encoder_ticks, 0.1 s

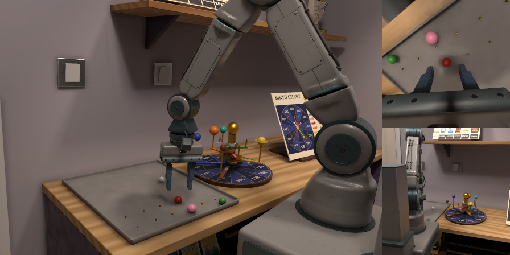R joints -11 27 3 126 -3 27 50, 447 93 62, 0 0 -100, 56 83 0, 49. Torso joints 507. Base. Camera -127 722 423, 64 -74 -22, -75 -66 6
1925,2353,2083,3482,2015,2359,2622,49,507,0,0,2048

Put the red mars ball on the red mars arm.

1926,2382,2083,3482,2007,2331,2629,39,507,0,0,2048
